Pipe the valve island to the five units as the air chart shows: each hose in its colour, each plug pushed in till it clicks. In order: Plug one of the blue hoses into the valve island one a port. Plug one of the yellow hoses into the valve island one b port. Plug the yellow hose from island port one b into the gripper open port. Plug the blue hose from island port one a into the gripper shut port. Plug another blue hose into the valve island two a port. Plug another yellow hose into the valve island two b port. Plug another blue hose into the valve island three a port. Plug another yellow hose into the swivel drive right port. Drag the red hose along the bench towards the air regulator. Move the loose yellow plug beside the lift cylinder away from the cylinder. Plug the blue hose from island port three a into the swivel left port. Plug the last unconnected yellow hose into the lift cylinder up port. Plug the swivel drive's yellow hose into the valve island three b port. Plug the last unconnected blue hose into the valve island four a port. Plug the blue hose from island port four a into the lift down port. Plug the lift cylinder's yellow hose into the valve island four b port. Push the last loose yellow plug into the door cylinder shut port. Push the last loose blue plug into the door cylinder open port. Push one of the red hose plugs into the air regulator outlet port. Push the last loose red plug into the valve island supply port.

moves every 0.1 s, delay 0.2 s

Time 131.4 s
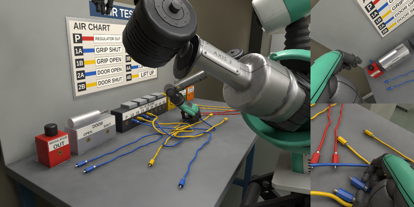C516 R544602533509592538597500475007t518529607i518559608m506543574r490540566l478539560e588523515 L474481411501600499584499445096t515512623i521394624m504394625r487393622l472396602e498496344

Rt500505498i501495497
Rt501515493i503486491m500500497r500500497l501500498
R501501500501501500500t502523486i505478483
Rt503525484i506476481m500500497r500500497l501500497
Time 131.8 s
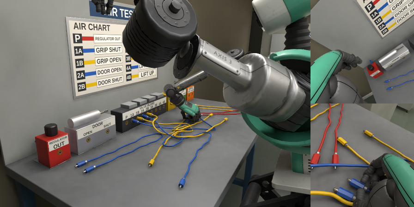C516 R545602533510591539597500476003t518532606i519557609m506543574r490540566l478539560e588523514 L474481411501600499584499445096t515512623i521394624m504394625r487393622l472396602e498496344

R501497500m500500497r500500497l501500497
R501492500m500500497r500500497
R500484500t503523485i506477482m500500497r500500497l500500498
R500479500t502519489i505480486m500500497r500500497l500500498
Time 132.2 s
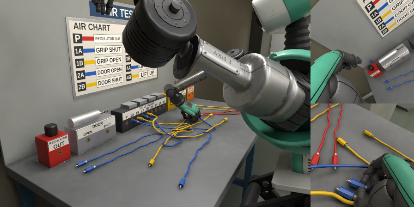C516 R545602533510591540597500475001t518534606i518556609m507543570r490540562l479539556e588523515 L474481411501600499584499445096t515512623i521394624m504394625r487393622l472396602e498496344

R501480500t502515492i504483490m500500497l500500498
R501484500t501512493i503486491m500500497r500501497l500501498
R500491500500500499500m500500497l500501498
hold
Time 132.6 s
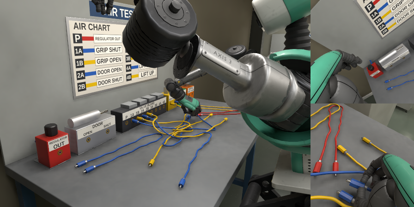C516 R545594533510591540597501475001t518534607i518556610m507543566r491540559l479539553e589520515 L474481411501600499584499445096t515512623i521394624m504394625r487393622l472396602e498496344

Rm500501498r499501499l500501499
hold
R500499500500499501500
R498495498500496502500m500501500r500502499l500501499e502493500
